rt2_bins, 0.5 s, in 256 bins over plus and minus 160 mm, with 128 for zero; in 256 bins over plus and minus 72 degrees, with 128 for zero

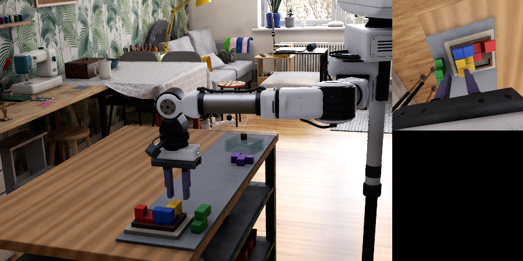R 734 265 965, -1 0 -100, 93 -37 -1, 30. Base. Camera 687 1490 1466, 0 -96 -27, -100 2 -4

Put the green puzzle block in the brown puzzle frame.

0 93 138 113 128 129 124 159 128 128 128
